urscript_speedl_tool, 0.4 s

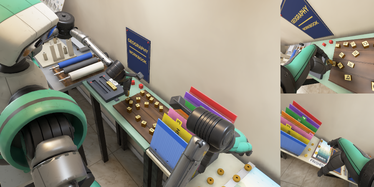R 198 492 337, 0 100 0, 82 0 58, 96, tips 15 -12 123, 21 106 124, 4 106 125, -13 107 122, -28 104 102. L -64 703 859, -1 100 1, -26 0 -97, 5, tips 15 -33 124, 16 -63 125, 6 -44 64, -10 -41 57, -22 -41 52. Base. Camera 1585, 0 64 77, 100 0 0

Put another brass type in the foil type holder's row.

speedl(in_tool([0.000, 0.000, 0.000, 0.00, 0.00, 0.00]), a=5) # right
rq_move(0) # right
set_thumb([0.000, 0.000, 0.000]) # right
set_index([0.000, 0.000, 0.000]) # right
set_middle([0.000, 0.000, 0.000]) # right
set_ring([0.000, 0.000, 0.000]) # right
set_little([0.000, 0.000, 0.000]) # right
speedl(in_tool([-0.226, -0.155, 0.004, 0.00, 0.00, 0.91]), a=5) # left
rq_move(255) # left
set_thumb([0.000, 0.000, 0.000]) # left
set_index([0.000, 0.000, 0.000]) # left
set_middle([0.000, -0.003, -0.001]) # left
set_ring([-0.002, -0.002, -0.002]) # left
set_little([-0.001, -0.002, -0.002]) # left
set_base([0.000, 0.000, 0.000])
